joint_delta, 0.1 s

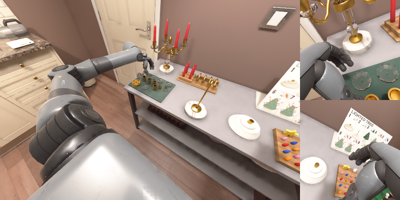R joints 82 100 -52 116 -93 84 -126, 491 -257 329, 1 1 -100, 97 -26 0, 96, tips 17 -13 122, 29 106 123, 6 107 125, -18 107 121. L joints 24 79 -25 92 78 -48 32, 632 457 101, 6 -28 -96, -98 -20 0, 64, tips 17 -7 123, 27 -87 125, 6 -87 125, -13 -40 67. Torso joints 570. Base. Head 38 50. Camera 111 47 540, 51 39 -77, 61 -79 0

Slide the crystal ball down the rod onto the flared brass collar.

L507493497439470507534500t500500500i500500500m500500500r500500500
